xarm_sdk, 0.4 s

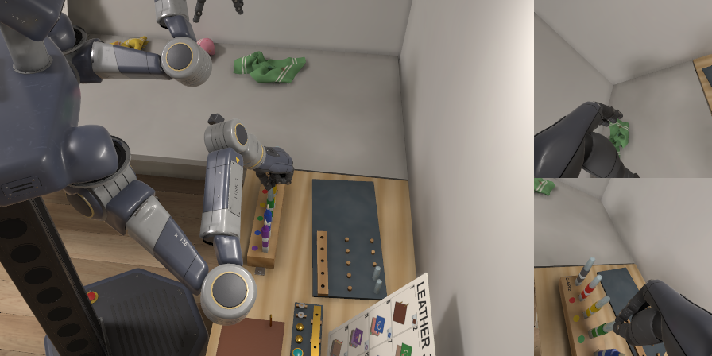R 438 -162 172, 0 0 -100, 99 15 0, 0, tips 15 40 125, 17 51 125, 6 44 72, -10 40 64, -21 39 57. L 478 263 381, 0 0 -100, -100 0 0, 96, tips 15 12 123, 21 -106 124, 4 -106 125, -13 -107 122, -28 -104 102. Base. Camera 97 -908 1041, 28 63 -72, 91 -40 0
right.set_servo_cartesian([438.2, -162.2, 172.1, 179.9, -0.1, 98.8])
right.set_gripper_position(0)
right.move_thumb(14.8, 39.6, 125.0)
right.move_index(16.9, 50.5, 125.3)
right.move_middle(5.8, 43.7, 71.7)
right.move_ring(-9.5, 40.4, 63.5)
right.move_little(-21.4, 39.2, 57.3)
left.set_servo_cartesian([478.0, 262.8, 380.7, 180.0, 0.0, -90.0])
left.set_gripper_position(850)
left.move_thumb(15.1, 12.0, 123.1)
left.move_index(21.1, -105.7, 124.2)
left.move_middle(4.0, -106.2, 125.3)
left.move_ring(-12.5, -106.9, 121.5)
left.move_little(-28.1, -104.4, 102.2)
base.move(0.0, 0.0, 0.0)

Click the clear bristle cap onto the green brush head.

right.set_servo_cartesian([447.8, -176.6, 177.1, 180.2, 0.0, 98.9])
right.set_gripper_position(84)
right.move_thumb(15.1, 30.0, 124.0)
right.move_index(15.0, 64.4, 125.3)
right.move_middle(5.8, 43.7, 73.7)
right.move_ring(-9.5, 40.4, 66.4)
right.move_little(-21.4, 39.1, 59.3)
left.set_servo_cartesian([477.9, 262.5, 381.3, 179.9, 0.0, -90.0])
base.move(0.1, 0.0, 0.0)
